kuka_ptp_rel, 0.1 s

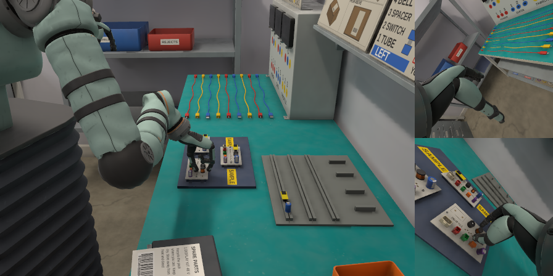R joints -14 32 -12 120 25 -113 125, 289 -393 32, 1 -3 -100, 36 -93 3, 12, tips 13 22 105, 12 56 106, 5 37 63. L joints 49 12 -21 96 53 -123 78, 554 82 255, 0 0 -100, -100 0 0, 81, tips 13 10 103, 18 -89 104, 3 -89 105. Torso joints 308. Base. Camera -488 -741 511, 83 36 -42, 39 -92 -2

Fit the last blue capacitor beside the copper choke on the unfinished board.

R: PTP_REL {A1 -0.01, A2 -0.19, A3 0.35, A4 0.47, A5 0.30, A6 -0.58, A7 -0.19}
R: GRIP(11.9)
